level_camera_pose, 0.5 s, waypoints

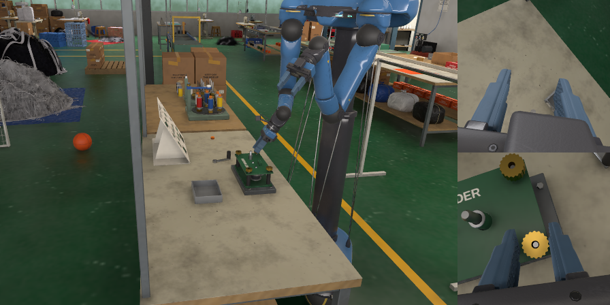R 161 698 1806, -55 84 -3, -7 0 100, 34. L 224 301 1400, -56 65 -51, -77 -20 60, 51. Base. Camera 1621, 1 37 93, 100 -3 0
R540674701445584497493500600034 L556575600444565449423480560051 B500500500

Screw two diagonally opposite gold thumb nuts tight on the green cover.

R535667700458591497535519592044 L554603614457582461423490563044
